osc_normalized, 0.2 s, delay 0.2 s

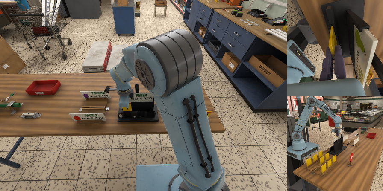R 446 265 1008, 0 0 -100, 100 -1 0, 4. Camera 20 183 1519, 69 -2 -73, -2 -100 0

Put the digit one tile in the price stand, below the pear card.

[0.000, 0.003, -0.005, 0.000, 0.000, 0.000, 1.00]
